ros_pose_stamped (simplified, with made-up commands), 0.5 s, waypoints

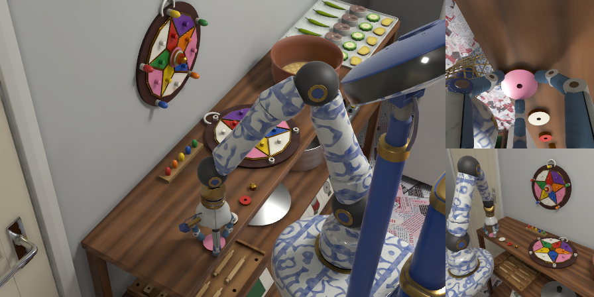R 336 200 856, -1 0 -100, 76 -65 0, 53, tips 0 -35 146, 29 17 146, -30 18 146. Base. Camera -392 997 2179, 48 -55 -68, -75 -66 0
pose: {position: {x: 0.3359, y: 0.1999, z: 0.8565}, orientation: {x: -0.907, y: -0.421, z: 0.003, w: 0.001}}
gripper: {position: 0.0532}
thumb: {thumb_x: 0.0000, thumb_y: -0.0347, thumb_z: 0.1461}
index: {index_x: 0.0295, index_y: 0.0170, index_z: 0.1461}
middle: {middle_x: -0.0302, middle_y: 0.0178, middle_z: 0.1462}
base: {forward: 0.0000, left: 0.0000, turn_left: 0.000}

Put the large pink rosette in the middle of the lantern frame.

pose: {position: {x: 0.3702, y: 0.1315, z: 0.9189}, orientation: {x: -0.907, y: -0.421, z: 0.002, w: 0.003}}
gripper: {position: 0.0385}
thumb: {thumb_x: 0.0000, thumb_y: -0.0318, thumb_z: 0.1452}
index: {index_x: 0.0260, index_y: 0.0149, index_z: 0.1455}
middle: {middle_x: -0.0262, middle_y: 0.0154, middle_z: 0.1455}
base: {forward: -0.0001, left: 0.0001, turn_left: 0.000}
